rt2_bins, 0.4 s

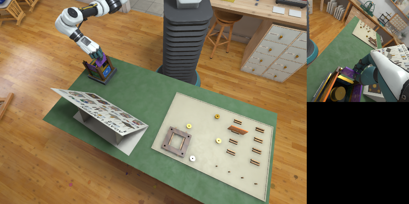R 421 -547 182, -1 8 -100, 50 86 7, 0, tips 14 38 125, 24 53 126, 6 54 125, -10 43 56, -22 42 50. Base. Camera 1063 -200 823, -47 -4 -88, -1 100 -4

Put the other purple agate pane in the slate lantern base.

0 128 128 101 127 129 129 255 128 128 128 128 128 128 128 128 128 128 128 128 128 128 128 128 128 128
